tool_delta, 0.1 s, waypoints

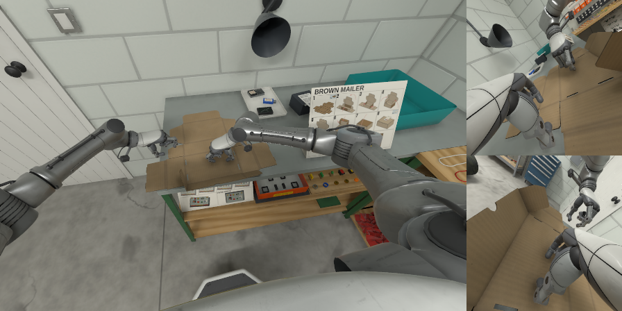R -55 656 496, -1 100 0, -100 -1 -6, 28, tips 15 20 122, 16 81 123, 7 47 80, -11 43 71. L -282 624 531, 30 94 17, -81 34 -47, 28, tips 15 -20 122, 17 -81 123, 7 -47 80, -11 -43 72. Base. Head -13 51. Camera 1443, 0 78 63, 100 0 0

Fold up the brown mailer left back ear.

R500496514501500500506t499494502i499504503m501500500r500500500 L482506508495501502499t500500500i499499500m500500501r500500500 B500501500 E503499
